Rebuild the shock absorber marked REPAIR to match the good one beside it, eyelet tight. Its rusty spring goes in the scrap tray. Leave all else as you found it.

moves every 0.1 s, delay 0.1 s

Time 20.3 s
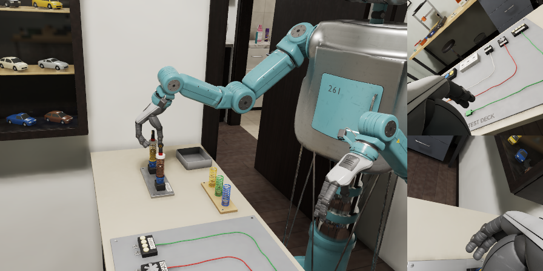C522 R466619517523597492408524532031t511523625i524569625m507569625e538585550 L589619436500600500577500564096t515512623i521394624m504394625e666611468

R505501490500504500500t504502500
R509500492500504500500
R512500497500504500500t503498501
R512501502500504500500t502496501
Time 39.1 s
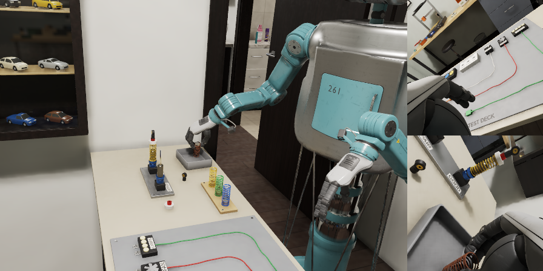C522 R505645575495593537401500485019t515529624i524563626m507562626e581596615 L589619436500600500577500564096t515512623i521394624m504394625e666611468

R503507486493500499500
R503509488487500497500
R502510491483500496500
R502512492482500497500
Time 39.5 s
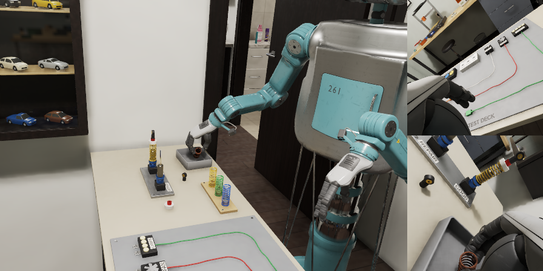C522 R505648569497597525401500485019t515528624i524563626m507562625e582597612 L589619436500600500577500564096t515512623i521394624m504394625e666611468

R502513493483500497500
R502513495484500497500
R500508497490500498500
R500503499496500499500
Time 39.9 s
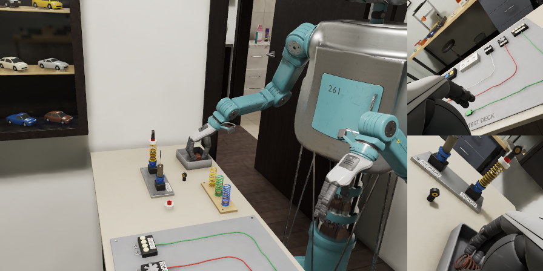C522 R506653565500600502401500485016t515530624i523562625m507561625e586597614 L589619436500600500577500564096t515512623i521394624m504394625e666611468

Rt500503500i500499500
Rt500501500
hold
R500500500500499500500t500501500m500499500
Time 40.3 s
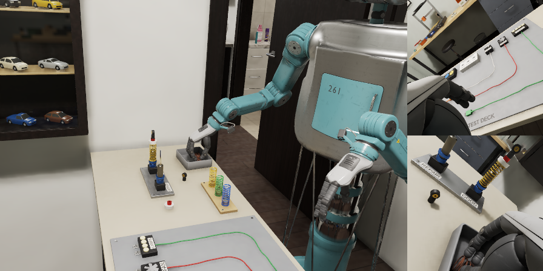C522 R506653565500600500401500485011t516534623i523559625m507559625e586596615 L589619436500600500577500564096t515512623i521394624m504394625e666611468

R500500500500498500500i500501500m500501500
Rt500499500i500502500m500502500
Rt500498499i500502500m500503500
Rt500497500i500503500m500503500
